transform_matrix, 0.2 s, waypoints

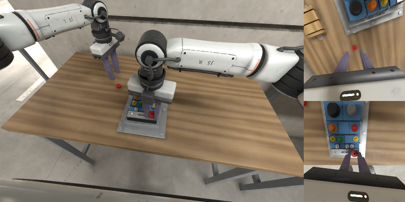R 391 31 87, 0 0 -100, -20 -98 0, 26. L 608 236 90, 0 -1 -100, -97 23 0, 43. Base. Head 5 52. Camera 145 7 482, 62 6 -78, 10 -100 0
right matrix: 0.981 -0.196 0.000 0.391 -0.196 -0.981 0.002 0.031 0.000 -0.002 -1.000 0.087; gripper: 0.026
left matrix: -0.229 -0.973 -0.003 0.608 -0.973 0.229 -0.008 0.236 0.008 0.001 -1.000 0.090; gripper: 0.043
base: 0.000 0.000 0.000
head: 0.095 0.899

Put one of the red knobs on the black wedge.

right matrix: 0.809 -0.588 0.002 0.392 -0.588 -0.809 0.001 0.033 0.001 -0.002 -1.000 0.087; gripper: 0.017
left matrix: -0.229 -0.974 -0.003 0.608 -0.973 0.229 -0.008 0.236 0.008 0.001 -1.000 0.091
